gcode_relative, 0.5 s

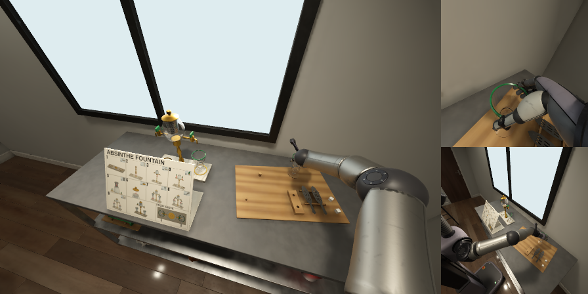R 662 -411 144, 57 8 -82, 13 -99 -1, 71, tips 12 -2 105, 18 83 106, 3 79 105, -11 79 102. Base. Head 0 41. Camera 136 -3 689, 76 0 -66, 0 -100 0

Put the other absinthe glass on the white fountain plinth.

G91 G1 X0.5 Y-0.3 Z0.1 A0.0 B0.0 C0.0 S56.0
